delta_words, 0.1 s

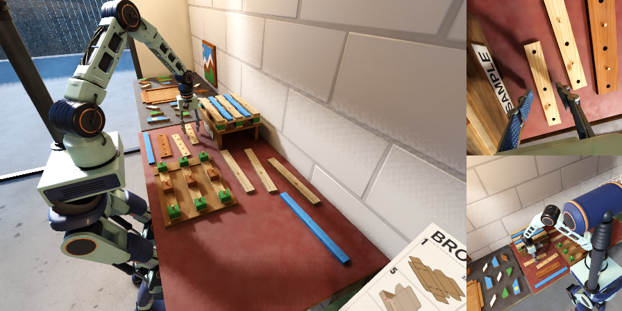R -236 592 1069, -1 100 0, -93 -1 -36, 58. Base. Camera 630, -1 59 81, 100 1 0

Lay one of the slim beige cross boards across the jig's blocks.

R down 13 tipaway 0
